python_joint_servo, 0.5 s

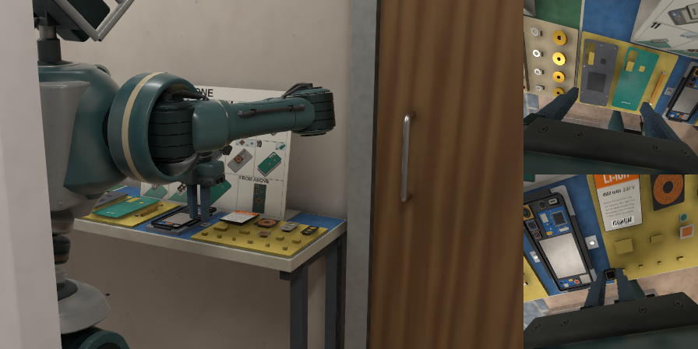R joints 90 26 -100 110 -94 81 -95, 383 -52 49, 0 0 -100, 0 -100 0, 19. L joints 98 59 -96 111 -87 89 -128, 426 261 118, 0 0 -100, 1 -100 0, 110. Torso joints 394. Base. Camera -867 -924 527, 84 48 -25, 49 -87 -1
right.servo_j([1.566, 0.446, -1.737, 1.928, -1.637, 1.417, -1.654])
right.gripper.move(0.019)
left.servo_j([1.706, 1.030, -1.682, 1.946, -1.510, 1.550, -2.226])
left.gripper.move(0.110)
torso.move(0.394)
base.move(0.000, 0.000, 0.000)

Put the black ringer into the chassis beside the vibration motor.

right.servo_j([1.532, 0.284, -1.737, 1.845, -1.660, 1.409, -1.571])
right.gripper.move(0.017)
